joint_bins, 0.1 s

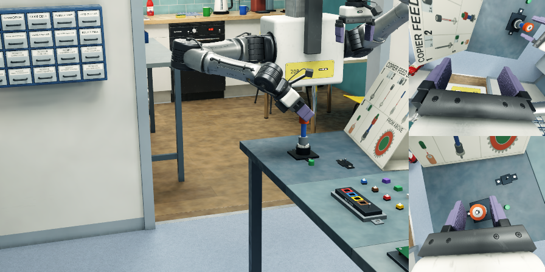R joints 100 59 -107 105 128 -49 127, 521 -209 144, 9 70 -71, 99 -12 0, 48. L joints 121 15 -89 90 121 -98 78, 449 -9 366, 0 0 -100, 0 -100 0, 94. Torso joints 276. Camera 2147 -939 620, -93 22 -30, 24 97 -3

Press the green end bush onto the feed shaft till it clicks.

128 129 128 128 128 127 127 131 128 128 128 128 128 128 128 255 128
